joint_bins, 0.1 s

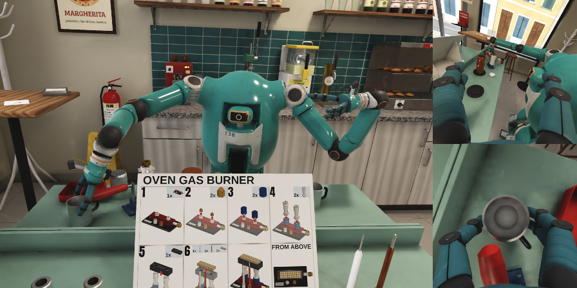R joints 72 54 -53 52 52 -79 161, 645 -491 66, 25 -38 -89, -85 -53 -1, 63, tips 0 -40 146, 12 41 147, -12 41 147. L joints 26 39 47 120 -53 96 -99, 309 283 352, 22 -97 -7, -94 -23 24, 126, tips 0 75 145, 12 -74 147, -12 -74 147. Torso joints 479. Base. Camera 1390 -26 570, -94 -6 -35, -8 100 4

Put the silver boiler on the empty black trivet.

128 128 128 128 128 128 128 94 128 123 128 128 128 128 128 128 128 128 128 128 128 128 128 128 255 128 128 128 128 128 128 128 128 128 128 128 128 128
